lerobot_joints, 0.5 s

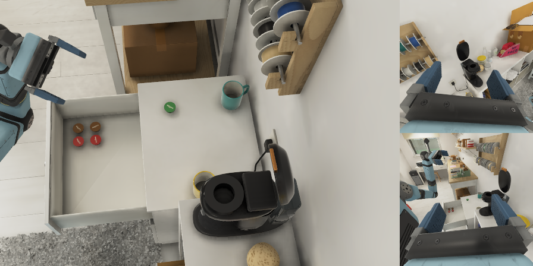R joints 51 19 -21 137 -105 68 5, 398 -59 719, 22 97 -7, 97 -22 12, 94. L joints 12 49 57 134 -80 80 -24, 349 488 738, 85 -53 -7, -51 -76 -42, 94. Torso joints 305. Camera 525 -19 1515, 9 41 -91, 99 -12 4
{"right_j1.pos": 51.0, "right_j2.pos": 19.4, "right_j3.pos": -21.1, "right_j4.pos": 137.4, "right_j5.pos": -105.3, "right_j6.pos": 67.5, "right_j7.pos": 4.6, "right_grip.pos": 100, "left_j1.pos": 12.2, "left_j2.pos": 49.0, "left_j3.pos": 56.5, "left_j4.pos": 134.0, "left_j5.pos": -80.2, "left_j6.pos": 80.4, "left_j7.pos": -24.4, "left_grip.pos": 100, "t1.pos": 305.2}

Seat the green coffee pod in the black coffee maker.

{"right_j1.pos": 50.9, "right_j2.pos": 19.4, "right_j3.pos": -21.2, "right_j4.pos": 137.5, "right_j5.pos": -105.3, "right_j6.pos": 67.5, "right_j7.pos": 4.6, "right_grip.pos": 100, "left_j1.pos": 7.9, "left_j2.pos": 44.3, "left_j3.pos": 57.2, "left_j4.pos": 132.9, "left_j5.pos": -87.4, "left_j6.pos": 80.6, "left_j7.pos": -26.5, "left_grip.pos": 96, "t1.pos": 305.1}
